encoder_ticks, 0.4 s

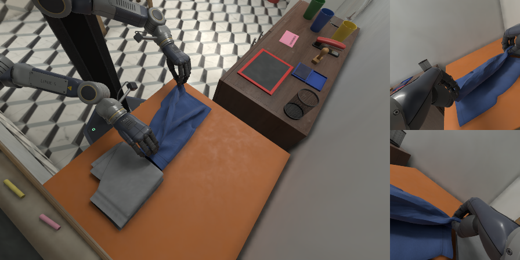R joints -74 -11 31 95 -47 -33 59, 459 -3 55, 48 14 -87, 84 23 50, 0, tips 12 46 121, 17 61 125, 3 61 125, -13 54 122, -28 56 109. L joints 72 -54 1 120 72 -63 -90, 284 222 76, 46 -14 -88, -87 -24 -42, 0, tips 15 -47 121, 21 -56 125, 4 -54 123, -12 -50 122, -27 -52 109. Torso joints 592. Camera 685 -80 625, -31 36 -88, 60 79 12
1205,1924,2401,3130,1518,1678,2720,0,12,46,121,17,61,125,3,61,125,-13,54,122,-28,56,109,2872,1437,2055,3409,2864,1330,1028,0,15,-47,121,21,-56,125,4,-54,123,-12,-50,122,-27,-52,109,592

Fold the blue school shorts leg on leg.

1209,1915,2389,3122,1492,1681,2753,0,21,76,103,20,38,116,5,49,120,-12,54,121,-28,56,109,2866,1443,2074,3372,2892,1328,991,0,20,-76,103,20,-34,114,5,-46,120,-12,-50,122,-27,-52,109,592
